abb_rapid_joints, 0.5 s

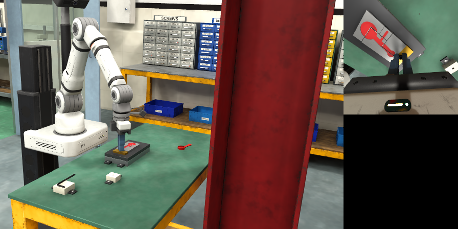R joints 25 22 113 0 46 108, 488 -198 60, -1 1 -100, 73 -69 -1, 8. Torso joints 389. Base. Camera 1186 -1329 573, -38 89 -27, 91 40 5
MoveAbsJ [25.0,21.9,112.7,0.2,46.1,108.2], vmax, fine, tool0;
g_MoveTo 7.7;
Set_torso [389.1];
Set_base [0.0,0.0,0.0];

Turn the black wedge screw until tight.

MoveAbsJ [25.0,21.9,112.8,-0.4,45.7,166.1], vmax, fine, tool0;
g_MoveTo 0.3;
Set_base [0.1,0.0,0.0];
